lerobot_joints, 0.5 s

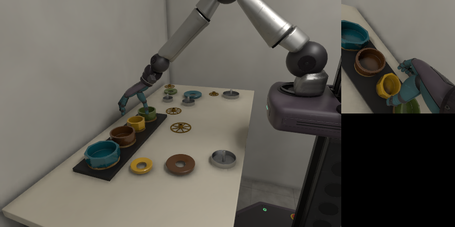R joints 4 50 11 87 35 9 -55, 676 98 99, 4 1 -100, 92 39 4, 87, tips 15 -4 124, 21 98 125, 4 98 125, -13 99 122, -28 98 106. Torso joints 728. Base. Camera 191 835 490, 36 -83 -42, -93 -38 -5
{"j1.pos": 3.8, "j2.pos": 49.7, "j3.pos": 11.4, "j4.pos": 86.6, "j5.pos": 34.9, "j6.pos": 8.9, "j7.pos": -55.1, "grip.pos": 91, "thumb_x.pos": 14.8, "thumb_y.pos": -4.4, "thumb_z.pos": 124.4, "index_x.pos": 21.0, "index_y.pos": 97.5, "index_z.pos": 125.2, "middle_x.pos": 3.8, "middle_y.pos": 97.8, "middle_z.pos": 125.2, "ring_x.pos": -12.8, "ring_y.pos": 98.5, "ring_z.pos": 121.9, "little_x.pos": -27.7, "little_y.pos": 98.1, "little_z.pos": 105.5, "t1.pos": 728.5, "forward.pos": 0.0, "left.pos": 0.0, "turn_left.pos": 0.0}

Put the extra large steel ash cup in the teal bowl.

{"j1.pos": 3.4, "j2.pos": 49.4, "j3.pos": 11.0, "j4.pos": 86.6, "j5.pos": 35.3, "j6.pos": 9.2, "j7.pos": -55.2, "grip.pos": 81, "thumb_x.pos": 14.8, "thumb_y.pos": -9.3, "thumb_z.pos": 123.4, "index_x.pos": 17.0, "index_y.pos": 102.7, "index_z.pos": 124.2, "middle_x.pos": 4.8, "middle_y.pos": 57.7, "middle_z.pos": 108.2, "ring_x.pos": -11.8, "ring_y.pos": 63.5, "ring_z.pos": 113.9, "little_x.pos": -25.7, "little_y.pos": 78.1, "little_z.pos": 110.5, "t1.pos": 728.4, "forward.pos": 0.0, "left.pos": -0.1, "turn_left.pos": 0.0}
